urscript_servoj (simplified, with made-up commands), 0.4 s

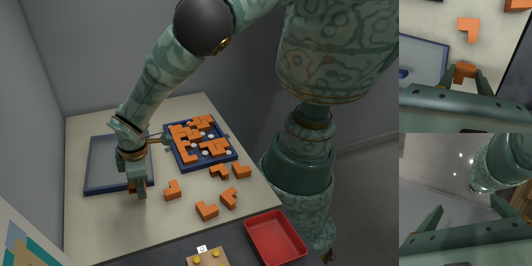R joints -2 60 -54 119 68 -86 80, 130 -282 784, -26 4 -96, 3 100 3, 110. L joints 34 86 -85 80 109 -41 52, 231 610 820, 0 0 -100, -79 62 0, 45. Torso joints 425. Base. Camera -202 898 1410, 48 -60 -64, -78 -63 0
right: servoj([-0.0282, 1.0404, -0.9502, 2.0826, 1.1846, -1.5083, 1.3991])
right: rq_move(0)
left: servoj([0.5891, 1.4963, -1.4923, 1.3917, 1.8968, -0.7128, 0.9070])
left: rq_move(150)
set_torso([0.425])
set_base([0.000, 0.000, 0.0000])

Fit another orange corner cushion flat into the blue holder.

left: servoj([0.5919, 1.5279, -1.4732, 1.7523, 1.4645, -0.7707, 1.0033])
left: rq_move(154)
